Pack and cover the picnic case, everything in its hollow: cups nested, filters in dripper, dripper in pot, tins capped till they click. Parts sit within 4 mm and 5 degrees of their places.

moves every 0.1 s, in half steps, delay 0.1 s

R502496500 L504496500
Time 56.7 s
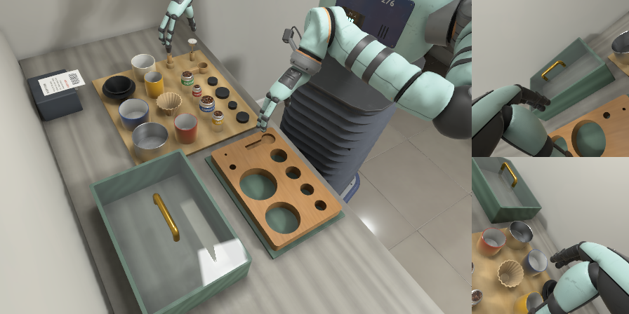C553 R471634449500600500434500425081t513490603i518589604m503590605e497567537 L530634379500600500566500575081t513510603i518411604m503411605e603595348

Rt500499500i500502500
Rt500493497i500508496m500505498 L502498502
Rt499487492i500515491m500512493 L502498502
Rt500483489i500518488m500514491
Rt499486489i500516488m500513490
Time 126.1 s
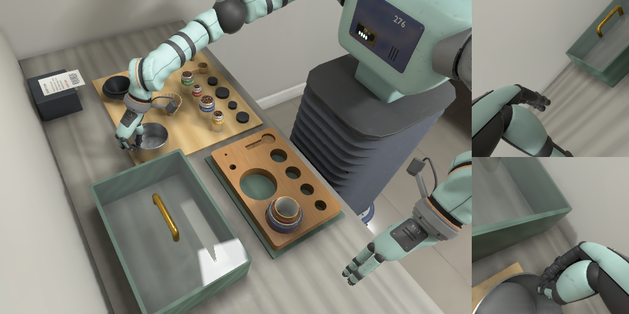C553 R446677385508599509432512428000t513534604i518544605m504543605e503620456 L565633296500600500585500553081t513510603i518411604m503411605e659581312

R502472504
R504444503
R510424501
R520416496e485464512
R539424487500498498500
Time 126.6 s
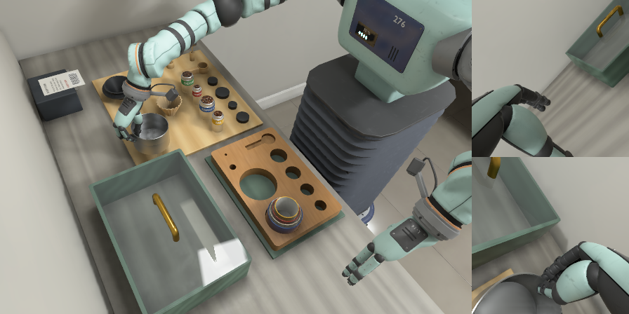C553 R448662384507599509432511428000t513534604i518543605m504543605e500615460 L565633296500600500585500553081t513510603i518411604m503411605e659581312

R558436479500494498500
R577454472502492498500
R592468465502490498500
R598482462502488500500
R602494461502488500500
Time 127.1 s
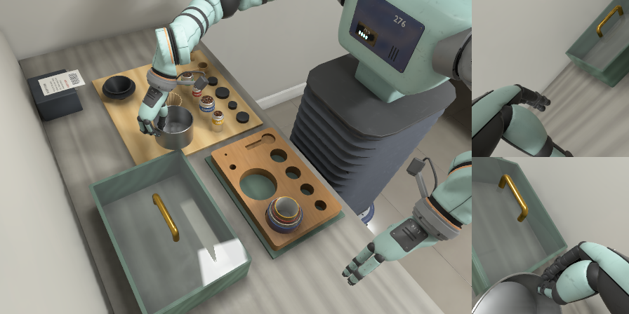C553 R469651375507599510438512423000t513534604i518543605m504543605e499613461 L565633296500600500585500553081t513510603i518411604m503411605e659581312

R604502461500488498500
R602508461500488498500
R602512461502488498500
R598514462502488498500
R598518462500490498500
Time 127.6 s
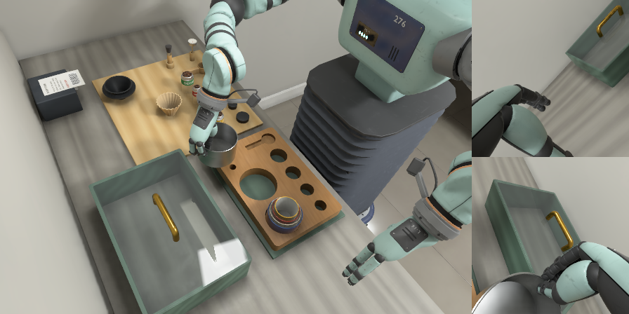C553 R498655364506599512447513416000t513534604i518543605m504543605e503617452 L565633296500600500585500553081t513510603i518411604m503411605e659581312

R598522464500490498500
R591532467500490500500
R579538470500492500500
R554538481
R529534492
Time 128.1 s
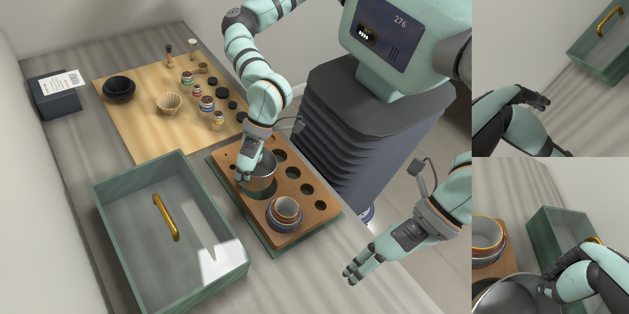C553 R520665354505599512453513413000t513534604i518543605m504543605e511623443 L565634296500600500585500553081t513510603i518411604m503411605e659581312

R512520499
hold
R500496504
hold
R500496502502500498500
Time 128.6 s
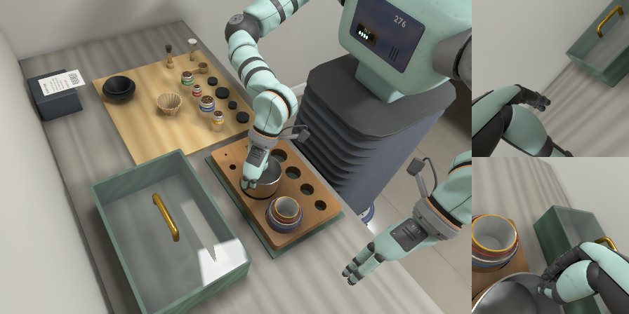C553 R521668354505599512453513413000t513534604i518543605m504543605e512624442 L565633296500600500585500553081t513510603i518411604m503411605e659581312

R498500502507500493500
R496506502513500490500
R498508502509500495500
R500506502504500498500
R500504500
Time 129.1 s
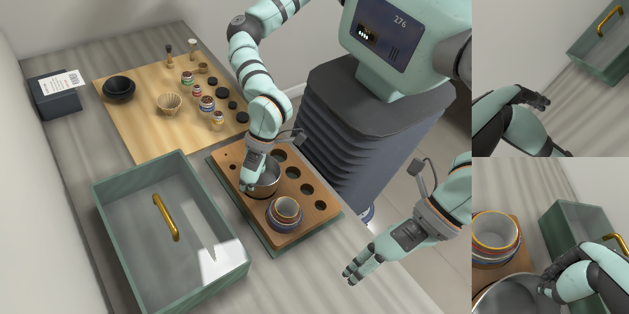C553 R521670354510598519454522414000t513534604i518543605m504543605e513624440 L565634296500600500585500553081t513510603i518411604m503411605e659581312

R498502500
R500512504495500505500
R505524507491500507500
R503524508
R503520506498500500500t504532481i498481490
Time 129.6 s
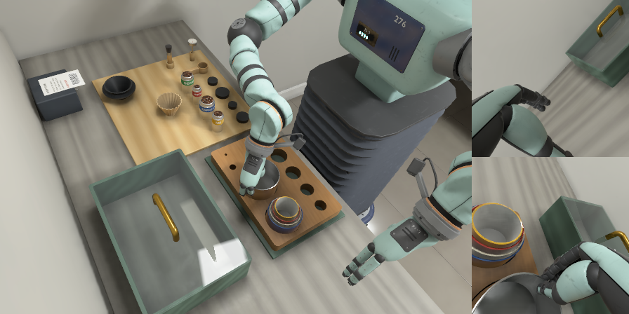C553 R521675354508599515453517413000t513534604i518543605m504543605e514627442 L565633296500600500585500553081t513510603i518411604m503411605e659581312

R500512504
R500502502
hold
hold
Rt503525487i498486493m500491496
Rt501509497i499495498m500497499
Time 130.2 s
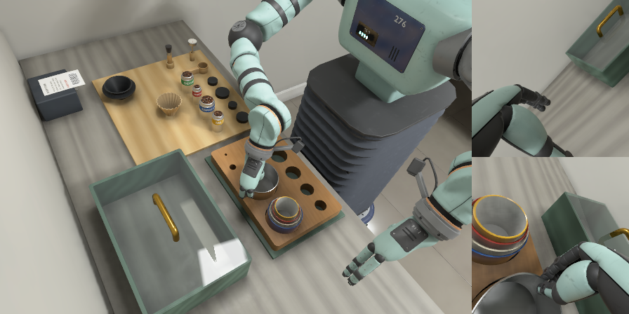C553 R521677354508599515453517413000t513534604i518543605m504543605e514628442 L565633296500600500585500553081t513510603i518411604m503411605e659581312

Rt500499500i500501500m500501500
Rt500499500
Rt500499500i500502500m500502500
Rt500499500i500502500m500502500
Rt500495500i500506500m500507500
Rt500492500i500508500m500508500
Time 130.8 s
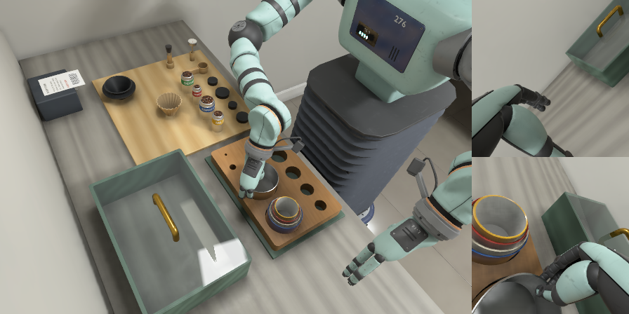C553 R521677354508599515453517413003t513531605i518546605m503546605e514628442 L565633296500600500585500553081t513510603i518411604m503411605e659581312

Rt500494500i499506500
Rt500497500
R500494504
R500478504
R499460504
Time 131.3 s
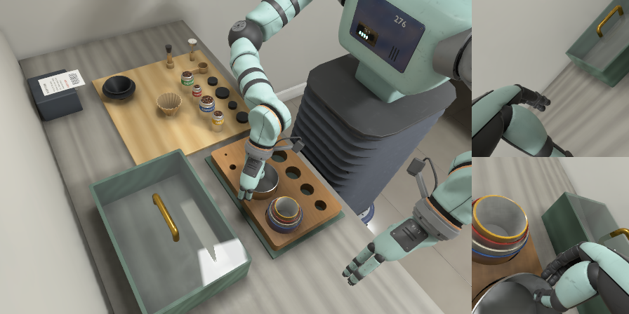C553 R521676354508599515453517413016t513525605i517553605m503553605e514627442 L565633296500600500585500553081t513510603i518411604m503411605e659581312

R491460511
R479466523
R457470544498504500500
R439476562498508502500
R426482571498512502500
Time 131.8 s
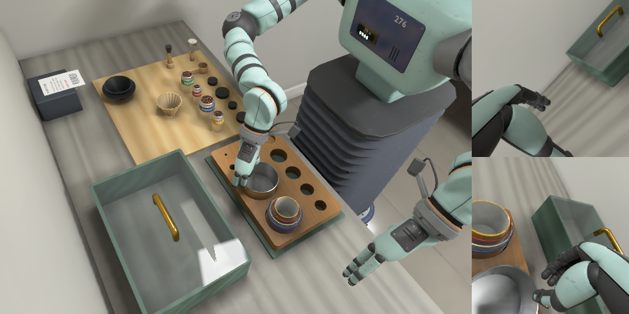C553 R514667361507599514452516414016t513525605i517553605m503553605e507624451 L565634296500600500585500553081t513510603i518411604m503411605e659581312

R422488574496514502500e467490573
R422492574496514502500
R424494574498512502500
R425494576499512504500
R423496576497514504500
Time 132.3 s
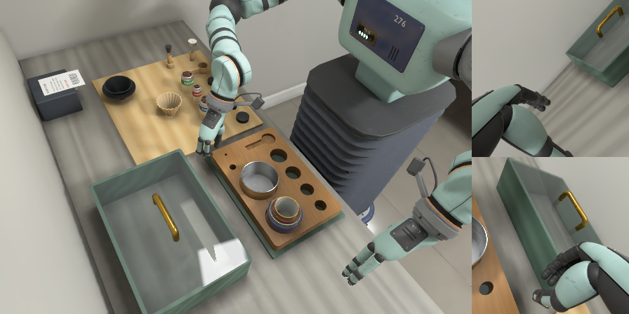C553 R492665381506599510441512420016t513525605i517553605m503553605e500622473 L565633296500600500585500553081t513510603i518411604m503411605e659581312

R423498576496514502500
R424498574496514502500
R422498574499514504500
R422498574499514504500
R424498574497512504500
